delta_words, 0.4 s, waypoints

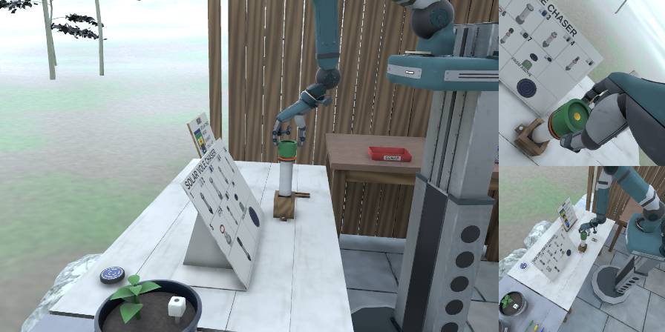R 129 308 1183, 0 100 0, -100 0 6, 41, tips 15 9 125, 16 85 125, 6 44 70. Base. Camera 561, 0 31 95, 100 -1 0

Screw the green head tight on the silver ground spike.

R right 0 tipaway 0 close 17t478513500i523487500m500500499 B500500500
